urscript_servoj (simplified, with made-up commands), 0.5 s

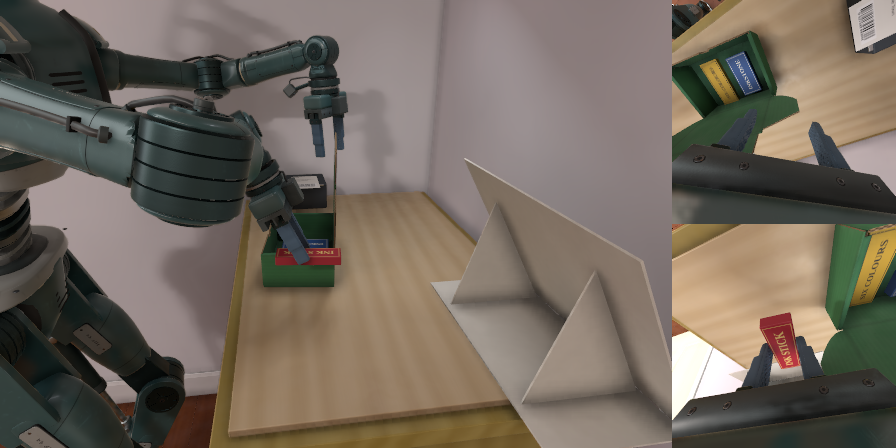R joints 78 38 -95 122 -130 89 -80, 435 -132 924, 42 -11 -90, 23 97 -1, 34. L joints 79 32 -68 76 77 -98 -6, 568 189 1016, 7 -6 -100, 73 68 1, 73. Torso joints 427. Base. Camera 321 -760 1237, 24 89 -39, 96 -27 0
right: servoj([1.3590, 0.6651, -1.6626, 2.1222, -2.2751, 1.5489, -1.4034])
right: rq_move(176)
left: servoj([1.3829, 0.5624, -1.1887, 1.3293, 1.3449, -1.7077, -0.1080])
left: rq_move(86)
set_torso([0.427])
set_base([0.000, 0.000, 0.0000])

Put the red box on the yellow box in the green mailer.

right: servoj([1.3755, 0.2110, -1.6603, 1.8534, -2.1630, 1.7575, -1.0161])
right: rq_move(180)
set_base([0.000, 0.000, 0.0002])
